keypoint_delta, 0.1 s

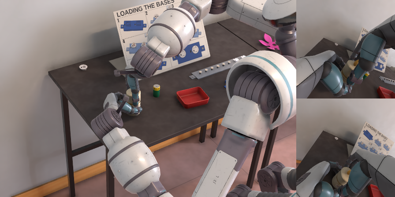R -13 1126 1481, 0 100 0, -18 0 98, 68, tips 21 14 153, 30 102 155, 6 103 154. L -15 1179 1480, 67 49 56, 64 -1 -77, 47, tips 21 -26 153, 30 -92 155, 6 -94 154. Camera 1214, 2 61 79, 100 -4 0

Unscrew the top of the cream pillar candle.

R500500500501500496499500504t500500500i500500500m500499500 L500500500491500511509500489t502474494i500519496m500510498
